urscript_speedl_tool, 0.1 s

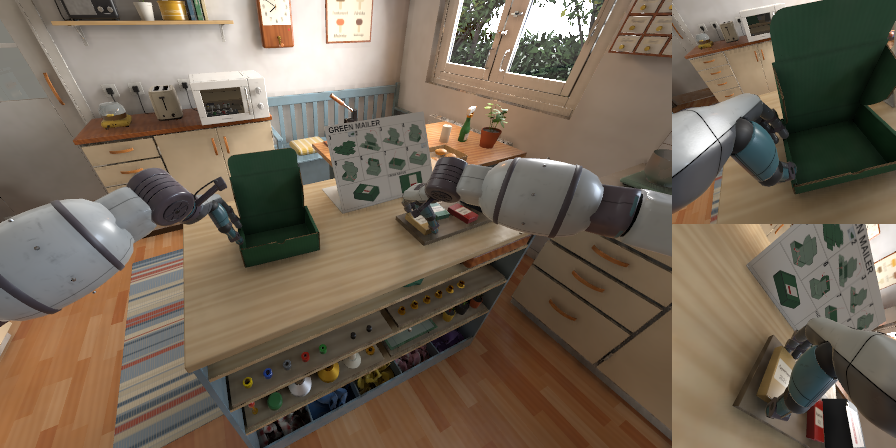R 275 507 683, 37 91 17, -41 0 91, 95, tips 22 1 154, 30 115 155, 6 117 155. L -276 463 563, 36 92 13, 42 -4 -91, 47, tips 22 -25 153, 31 -93 154, 6 -93 154. Base. Head -19 38. Camera 552, 0 61 79, 100 0 0

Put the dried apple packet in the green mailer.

speedl(in_tool([0.017, 0.001, -0.212, 0.00, 0.00, 0.00]), a=5) # right
rq_move(84) # right
set_thumb([0.000, 0.000, 0.000]) # right
set_index([0.000, 0.000, 0.000]) # right
set_middle([0.000, 0.000, 0.000]) # right
speedl(in_tool([0.000, 0.000, 0.000, 0.00, 0.00, 0.00]), a=5) # left
rq_move(150) # left
set_thumb([0.000, 0.000, 0.000]) # left
set_index([0.000, 0.000, 0.000]) # left
set_middle([0.000, 0.000, 0.000]) # left
set_base([0.000, 0.000, 0.00])
set_head([0.00, 0.00])
